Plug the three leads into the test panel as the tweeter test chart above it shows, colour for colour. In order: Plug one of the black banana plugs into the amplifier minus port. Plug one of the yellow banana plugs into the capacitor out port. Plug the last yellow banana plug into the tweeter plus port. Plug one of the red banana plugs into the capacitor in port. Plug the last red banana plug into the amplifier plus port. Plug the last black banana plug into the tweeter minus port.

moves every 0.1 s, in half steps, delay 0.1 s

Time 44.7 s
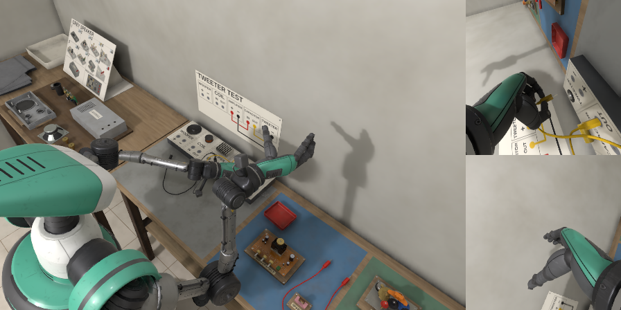C548 R537651405525487596597504475096t515488623i521606624m504606625r487607622l472604602e493740347 L517756465555542573419504559001t518466606i519444608m507455563r490457556l478459551e389726460

L505514504t499498499i500503499m500500501
L501504502506502498500m500500502r499500501l501500501
Ll501500502
Lm500501502r500500502
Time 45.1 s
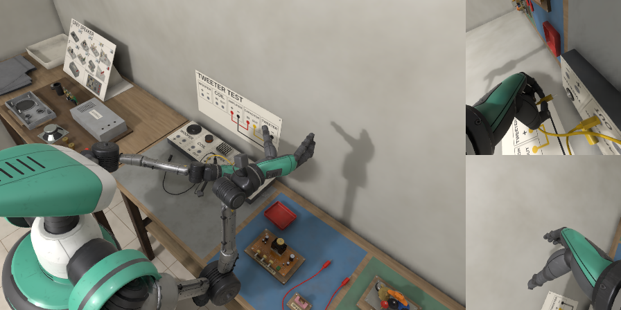C548 R537651405525487596597504475096t515488623i521606624m504606625r487607622l472604602e493740347 L518758466558534574421500562002t518466606i518444609m507455564r490457557l478459551e389729458

L498502501
L494514502
L491526504
L489534502502500499500
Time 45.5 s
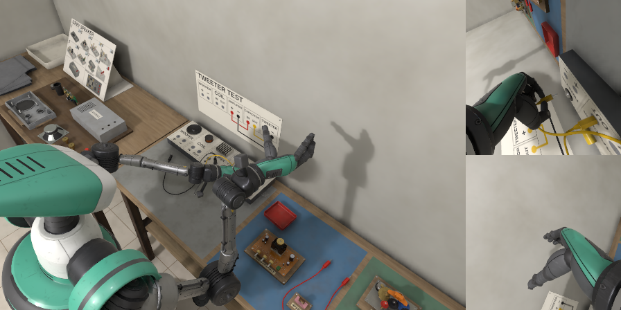C548 R537651405525487596597504475096t515488623i521606624m504606625r487607622l472604602e493740347 L518759467558534574421500562001t518466606i518444609m507456565r490457558l479459553e389730458

L489532502
L493528500
L496518501
L500512500
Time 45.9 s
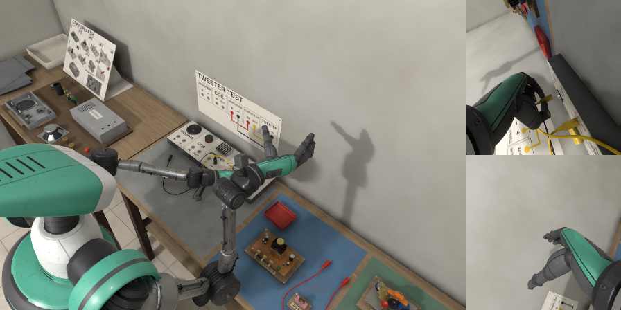C548 R537651405525487596597504475096t515488623i521606624m504606625r487607622l472604602e493740347 L516766467558533574421500562001t518466606i518444609m507456565r490457558l479459553e387734456

L500512500
L500510500
L499508498
L497506495
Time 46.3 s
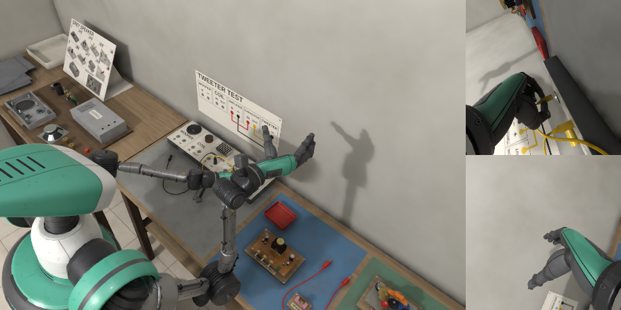C548 R537651405525487596597504475096t515488623i521606624m504606625r487607622l472604602e493740347 L516768467558533574421500562001t518466606i518444609m507456565r490457558l479459553e387736455

L496504493
L494504494
hold
hold
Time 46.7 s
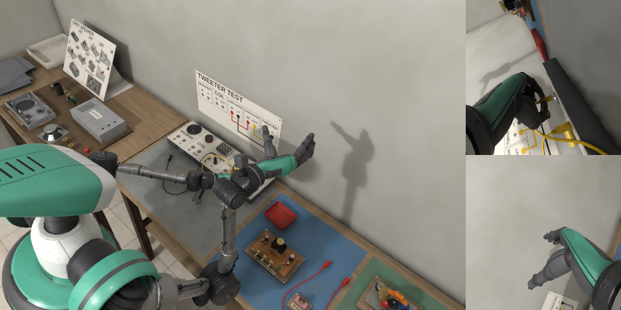C548 R537651405525487596597504475096t515488623i521606624m504606625r487607622l472604602e493740347 L515769466558533574421500562001t517466606i518443609m507456565r490457558l479459553e386737455

L500500500
Lt501497498i501505496m500500501r500501501l500501501
L501500502t502493496i502509494
L502502503499500498500t502489494i503513492m500499500r500500499l500500499
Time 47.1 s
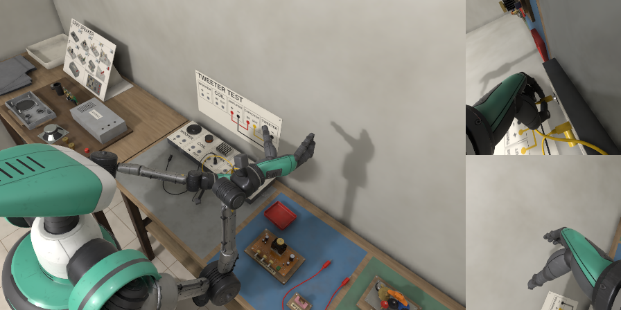C548 R537651405525487596597504475096t515488623i521606624m504606625r487607622l472604602e492740347 L515769466558533574421500562001t517466606i518443608m507456566r490458559l478459553e386737455

L501504502t502488494i503513492m500499498
L500508500t502486493i503515491r500499498
L499512498499502498500t502483490i504517488m500500498r499499498l500499499
L499512498498502497500t503480488i505519486l500499499
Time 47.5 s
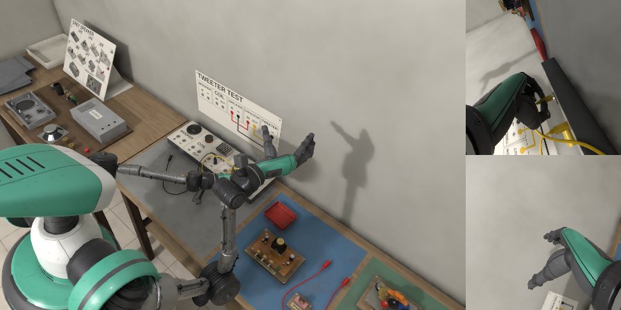C548 R537651405525487596597504475096t515488623i521606624m504606625r487607622l472604602e493740347 L515770467558533574421501562001t517466606i518444609m507455564r490457557l478459552e386738454

L499514498t503478486i505521483m500500499
L499516498t504476484i506523481
L499520498t505474482i507525479
L499520498t505474482
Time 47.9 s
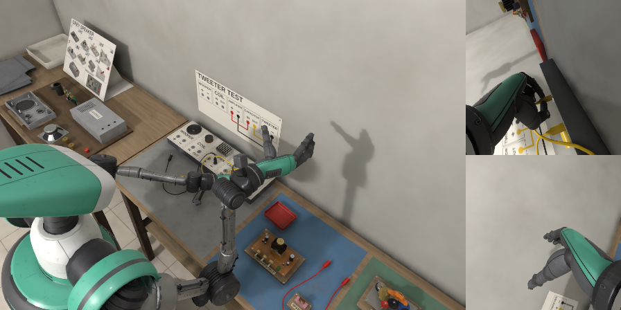C548 R536651405525487596597504475096t515488623i521606624m504606625r487607622l472604602e492740347 L515771467560532574422502562001t517465606i518444609m507455563r489457556l478458551e386739453

Li507525478
L501514497
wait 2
L501508497e502496503
L501502497
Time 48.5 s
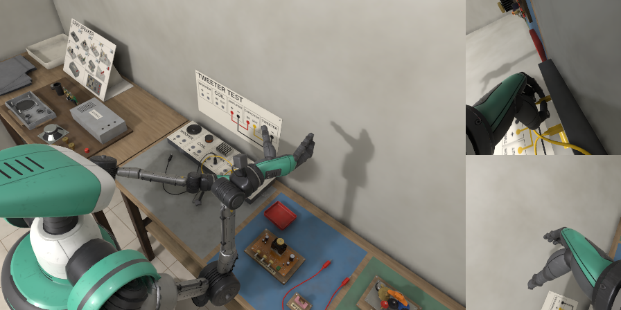C548 R536651405525487596597504475096t515488623i521606624m504606625r487607622l472604602e492740347 L515772467560532574422503562000t517465606i518444609m507455563r489457556l478458551e386740453

L502500499
L502498499
hold
hold
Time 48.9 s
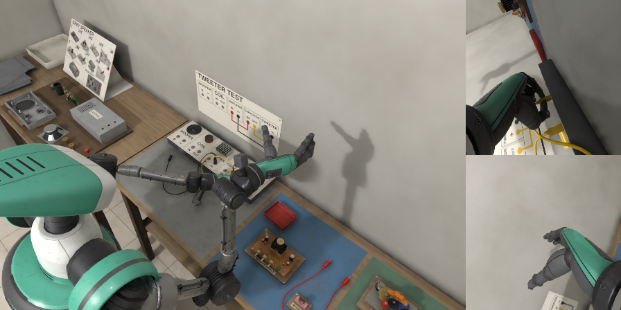C548 R537651405525487596597504475096t515488623i521606624m504606625r487607622l472604602e493740348 L515772467559533574422502562000t517465606i518444609m507455563r489457556l478458551e386739454

Rm500499500
Ri498500500m500485500r500492501l500499501
Ri496500500m500453485r500462496l502480507
Ri495500500m501444465r502437471l505448499
Ri496500500m502456453r502445450l507437472
Rm502481463r502471451l505457452
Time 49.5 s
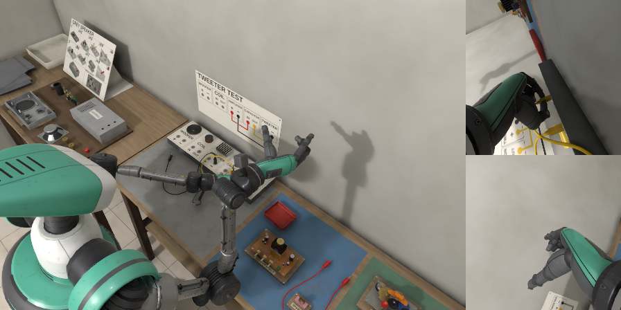C548 R537651405525487596597504475087t515488623i518605624m504574619r487583622l473593607e493740348 L515772467559533574422502562000t517465606i518444609m507455563r489457556l478458551e386739454

Rr501494471
Rl501499483
Rr501501497l501500498
R505500497499504498500t500505501i500490501m500500499r500501498l500500497 Lt502486493i503515490
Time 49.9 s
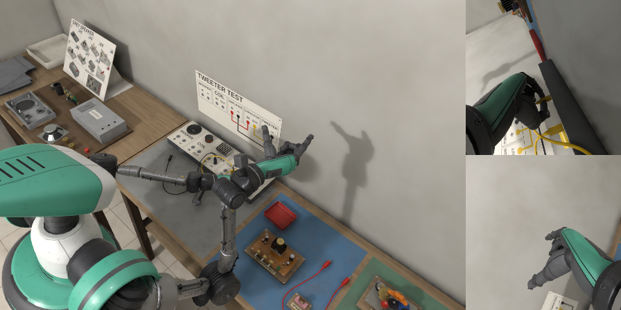C548 R537651405525487596597504475072t515488623i515605624m506544575r490540568l478539562e493740348 L515772467559533574422502562000t517465606i518444609m507455563r489457556l478458551e386739454

R513500494501512494500t500511502i500484501l500501497 L501498497t500500501i500501500
R527520487499518496500t500511501i500484497 Lt500501500i500499500
R542558479494522499500t500511500i500487489 L499500496t500502500i500498500
R550586474491520504500t500510495i501488483 L497498495t500502499i500497500
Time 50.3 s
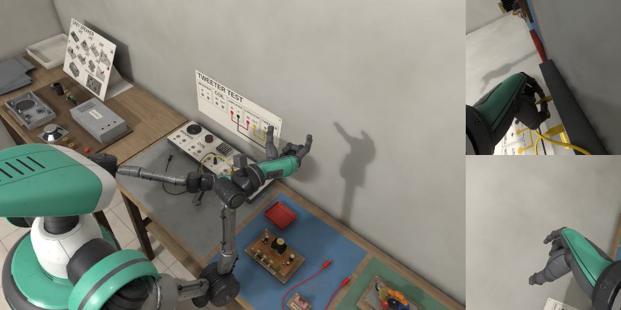C548 R539652404531486594595502469055t515497625i515590624m506544574r490540566l479539560e492741346 L515771467560533573422502562002t517466607i518444609m507455563r489457556l478458551e386739454

R552598473487516509500t500511488i501490486e474548450 L491496487t500503500i500497500
R547598473486514512500t501512483i501490493e475540452 L485488481t500508500i499491499m500501504r500502503l501502502
R544600476484512513500t501510486i501491498e474536455 L480482477t499509500i498490499m500500506r500501503l500501503
R542602477484512516500t501511492i501495500e473532460 L479468476t500505500m500500506r500502507l501502505
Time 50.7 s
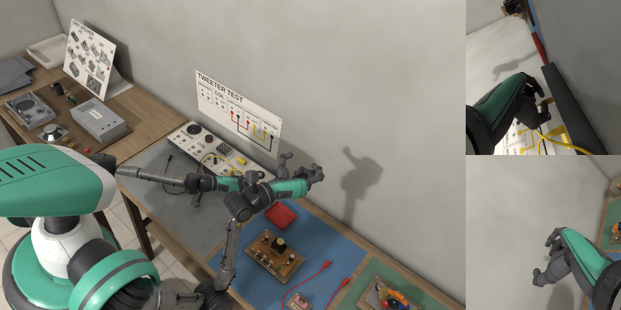C548 R550671398543496590590503457033t516511614i517576608m506544574r490540566l479539560e487751337 L513771464559533573422502562008t517470607i518439609m507456564r489457557l478458552e384739454

R543602478482512517500t500511497i500496500e476526463 L480456477m499500506
R543600478482512517500t500506499i501493498m500500499r500500499l500500499e478522467 L482444476500498500500i500499499m499501505r500500504
R542602479479510516500t500498500i500498500m500499500r500500501e480518470 L480444477t500499500r500500502l500500502
R540604481478510517500t500499500m500500501r500500501e485516474 L474434486493500504500m500500502r500500502
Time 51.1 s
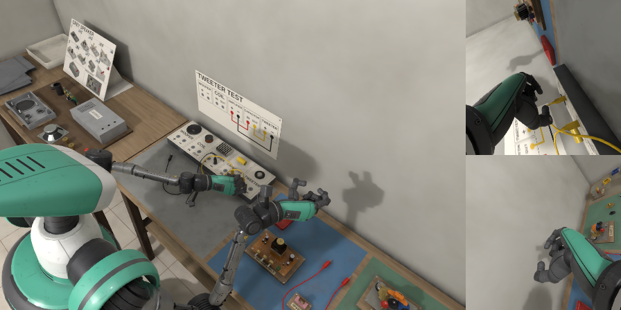C548 R559692394550511586586508449017t517524606i517568607m506544574r490540566l479539560e482756329 L509762460559533574422502562017t517475607i517431608m506456572r490459563l479460557e381736457

R538602482477510520500t500502500m500500501r500500501e489510476 L461420502481500511500l500500502
R537602483476510521500t500508498i501493497m500500499r500500499e494506480 L440416514474500515500
R534602482476510521500t500501500i500501500m500500499r500499500l501500500e497502485 L417428519475500517500m500500501r500501501
R532604483472510523500t501500500r500499500e501502490 L402448522477500516500l501500501
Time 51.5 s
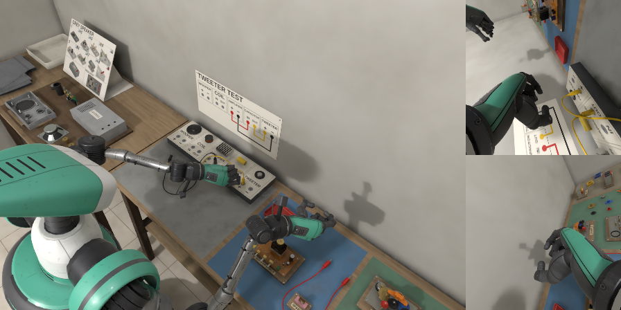C548 R568714390552531579581510442015t517525606i517567607m506543574r490540566l478539559e479759324 L501748458557543570422504562016t517475607i517431607m506456574r490459565l478460559e375724465

R532602486470510523500t500499501m500500501r500500501e507496496 L399456524478498514500
R531598489468510524500e511492502 L395466527480498513500
R528596488469510526500r500501500e514490507 L394472525482500512500
R525590491469508526500e518488512 L391476524481500511500
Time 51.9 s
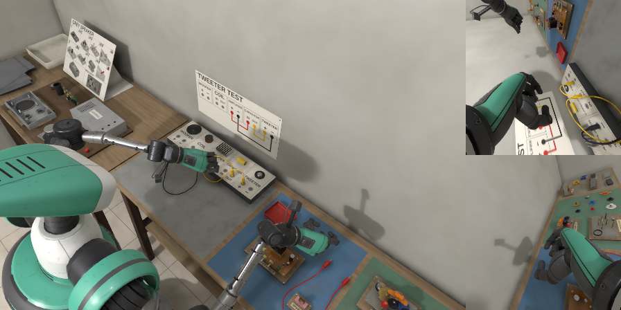C548 R574736387551554567575510435015t517526606i517568607m506543574r490540566l479539559e480758323 L481739462552558562421505561016t517475607i517431607m506457574r490460566l479461559e357712470

R522586493468508524500e521486517 L391478524481498511500
R518580495468508524500e522482522 L391482527482498512500
R517574496468508524500 L391486527480500513500
R513566498468508524500 L391490527478500514500
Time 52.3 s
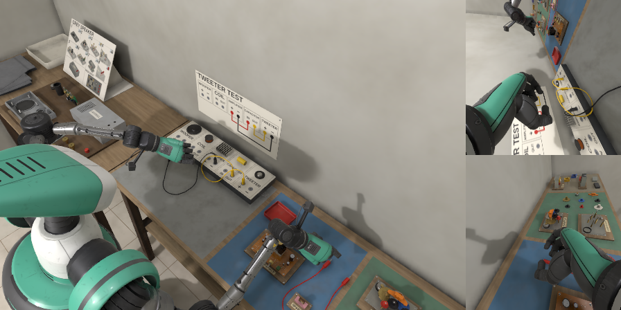C548 R579755384543575550570508429015t517526606i517569607m506543574r490540566l479539559e484756326 L459736466547569554421507561016t517475607i517431607m506457574r490460566l479461559e335703467

R508564502468508524500 L392494529475498517500
R507554503470506523500 L411496526475498517500
R506544501473506518500 L443500519476500514500
R503528501482504512500 L471502510482500509500
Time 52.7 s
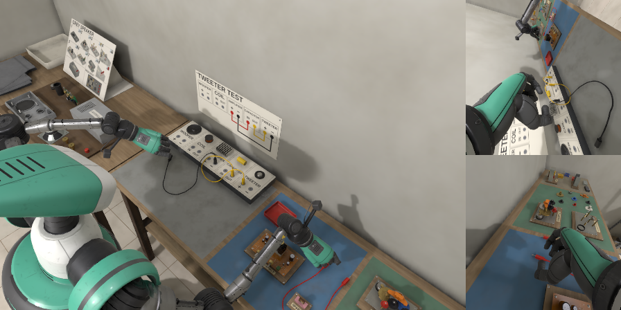C548 R581769384531590530565503424015t517526606i517569607m506543574r490540566l479539559e488751334 L437735470539582542420508559016t517475607i517431607m506457574r490460566l479461559e318698458

L489502505490500507500
R500502500
hold
hold
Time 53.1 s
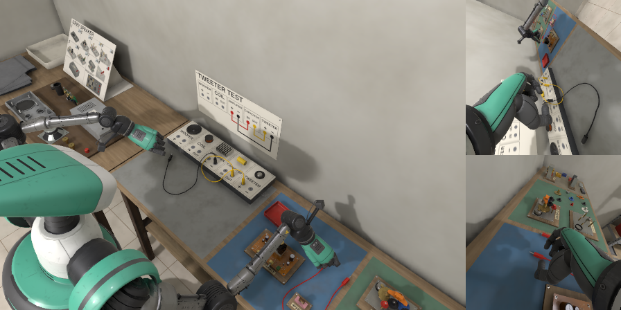C548 R581773384526594522564500423015t517526606i517569607m506543574r490540566l479539559e490748337 L434735471536587535420509559016t517475607i517431607m506457574r490460566l479461559e317697457

hold
R506518494
R508536487
R509544484
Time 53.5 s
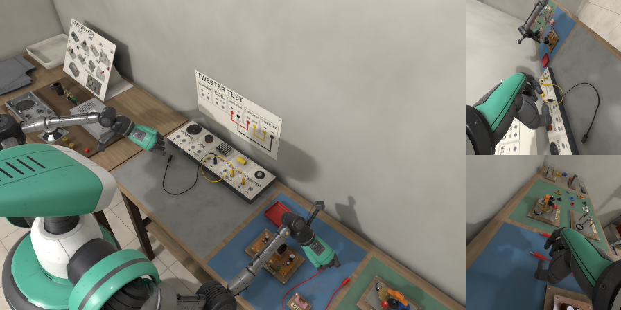C548 R582775383526594522564500423015t517526606i517569607m506543574r490540566l479539559e490748336 L434735471535587535420509559016t517475607i517431607m506457574r490460566l479461559e317697457

R508538487
R504532492
R501526494
R499524498
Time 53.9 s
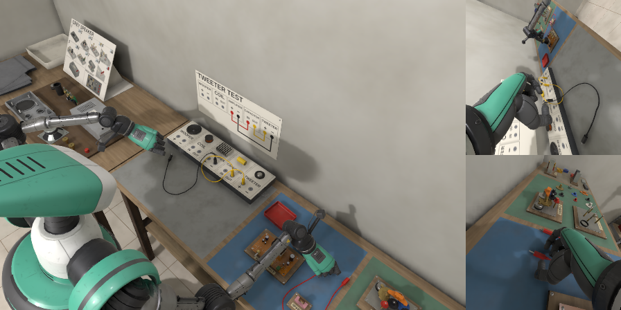C548 R583782381526594522564500423015t517526606i517569607m506543574r490540566l479539559e489750335 L434735471535587535420509559016t517475607i517431607m506457574r490460566l479461559e317697457

R500520500
R500512500
hold
hold
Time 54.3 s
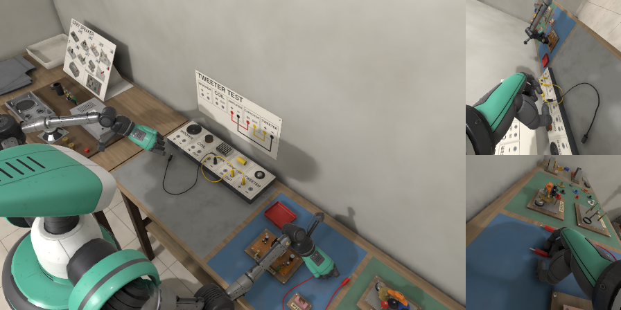C548 R583786381526594522564500423015t517526606i517569607m506543574r490540566l479539559e488750335 L434735471535587535420509559016t517475607i517431607m506457574r490460566l479461559e317697457

R500502500t500505500i500495500
R500504500
hold
Rt500503500i500495500
Ri500495500
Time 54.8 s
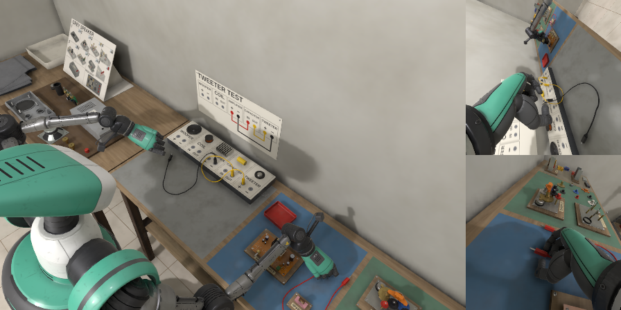C548 R583786381526594522564500423010t517529606i518564608m506543574r490540566l479539559e488750335 L433735471535587535420509559016t517475607i517431607m506457574r490460566l479461559e317697457

hold
Rt500503500i501495500
Rt500504500i501495500
Ri501495500
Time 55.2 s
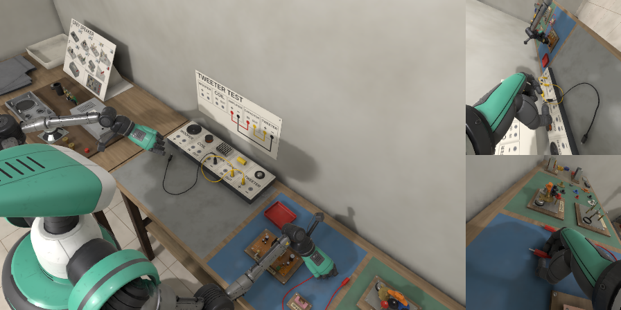C548 R583786381526594522564500423006t518531606i518560608m506543574r490540566l479539559e488750335 L433735471535587535420509559016t517475607i517431607m506457574r490460566l479461559e317697457

R500502500t500499500i500499500
R500496500t500502499i500498498m500500499r500500499
R500488500t500505498i500495497m500500497r500500497l500500498
R502478499t501507497i501494496
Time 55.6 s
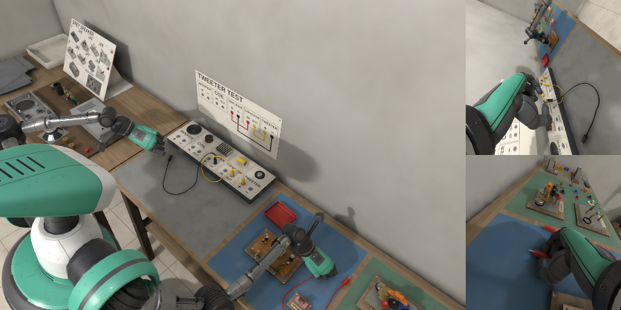C548 R583785381526594522564500423003t518532606i519557608m506543574r490540566l479539559e488750335 L434735471535587535420509559016t517475607i517431607m506457574r490460566l479461559e317697457

R501474497499498498500t501503498i501497498m500500497r500500497l501500497
R491468494495496496500t500502499i500497499m500500497r500500497
R478462486493492493500m500500497r500500497l501500498e495512467
R466442477488488489500m500500497r500500497l500500498e491518451
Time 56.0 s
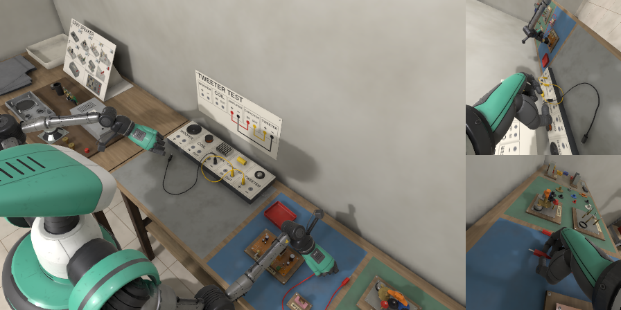C548 R582780380527594520565497424001t518534606i518557608m506543570r490540562l479539556e488751334 L434735471535587535420509559016t517475607i517431607m506457574r490460566l479461559e317697457

R453424469484484487500t500502499m500500497e489518440
R448412465483482485500t500503498i501495498m500500497r500501498l500501498e489514437
R448410462484482484500t500504498m500500497r500501498e493508435
R448412458484484484500t500505497i501494497r500501498l500501498e494502434
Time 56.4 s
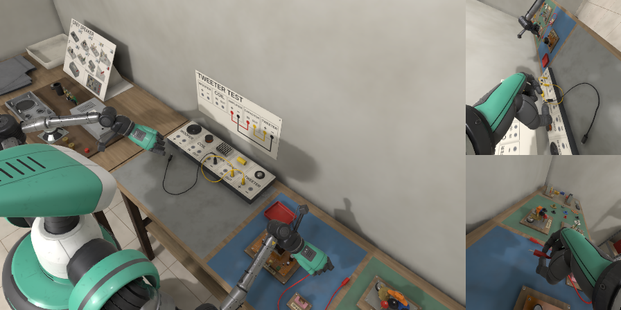C548 R573764373535593514572483433001t518534606i518557608m506543566r490540559l479540554e486754323 L434735471535587535420509559016t517475607i517431607m506457574r490460566l479461559e317697457

R450414454484484484500m500501498r500501498
R453414452484484484500t500506497i501493496l500501498
R458414448484482484500m500501498r499501498
R465410444486482483500m500501499
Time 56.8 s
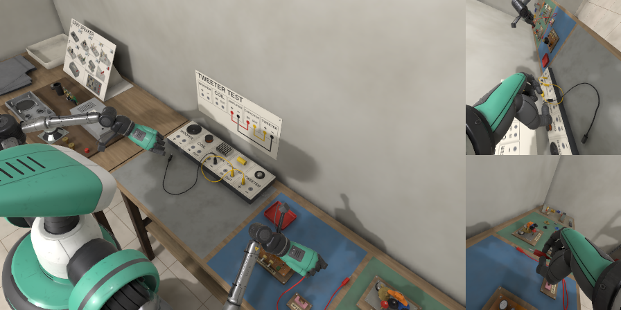C548 R563747364545589509576467444001t518534606i518557608m506544564r490542557l479541552e485754309 L434735471535587535420509559016t517475607i517431607m506457574r490460566l479461559e317697457

R474410443485482481500m500501499r499501499
R487408441487482480500e501470432
R502408441488482482500e501468437
R516408444488482482500t500503498i501495497r500501499e502470448
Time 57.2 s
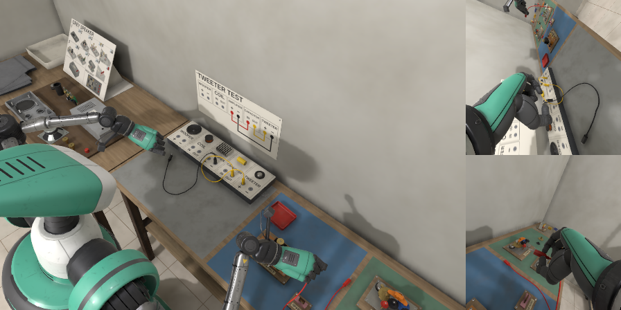C548 R559729352555583507577452458002t518534606i518557608m506545563r490542556l478541551e484750295 L434735471535587535420509559016t517475607i517431607m506457574r490460566l479461559e317697457

R529410450489484481500i501496498e501474461
R539410457491482479500t500501499i501497498m500500501r500500501l500500501e504474471
R547410466491482479500m500499502e513472479
R551410483491482479500t500502499e524468489
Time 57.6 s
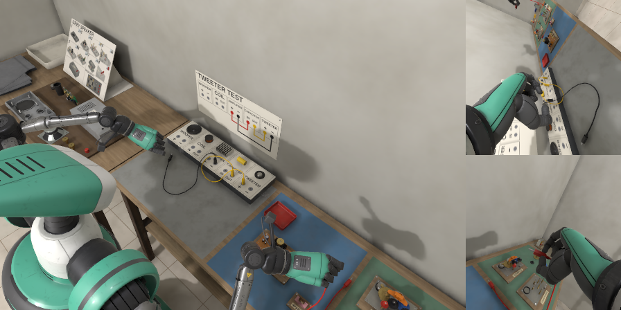C548 R565710343565576509574440472002t518534606i519557608m506545563r490543556l478541551e485744287 L434735471535587535420509559016t517475607i517431607m506457574r490460566l479461559e317697457

R555410499494482480500i501495498e533460495
R555412518494482480500t500503498i501495497e538450499
R555416533495482482500t500504498i501494497m500501499r500500499e543444503
R552416545497482481500t500505497r500501499l500500499e543438507
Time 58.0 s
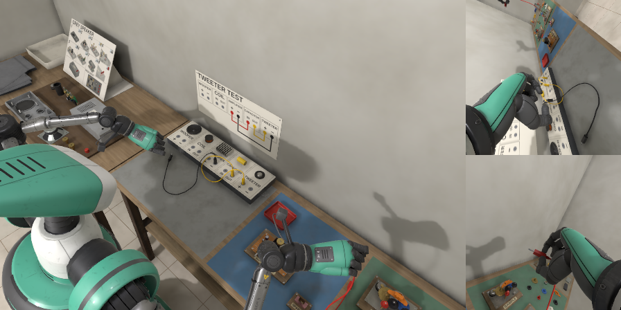C548 R575694343572568513569430483001t518534606i519557608m506544565r490542557l478541552e491736285 L434735471535587535420509559016t517475607i517431607m506457574r490460566l479461559e317697457

R548420554497482481500t500506497i501493496m500501498
R546422558499482481500
R544424559499482481500t500507497i501492496
R543422560499482481500
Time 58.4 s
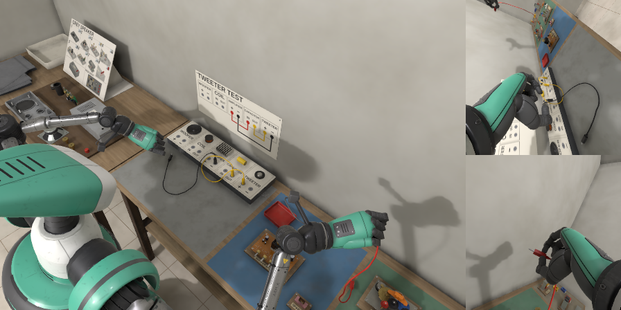C548 R585677353578559520561421493002t518534606i519557608m506545563r490543556l478541551e500723287 L434735471535587535420509559016t517475607i517431607m506457574r490460566l479461559e317697457

R540418560499482481500
R538416557501480480500
R533412553501478480500
R523406545503478479500
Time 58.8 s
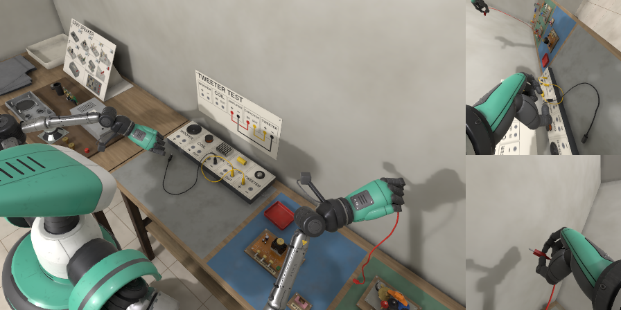C548 R595658365582548531550413501002t518534606i519556608m506545563r490543556l478541551e507715297 L434735471535587535420509559016t517475607i517431607m506457574r490460566l479461559e317697457

R513400537504476478500
R502396528504476478500
R494396521506476479500
R487408513507478481500
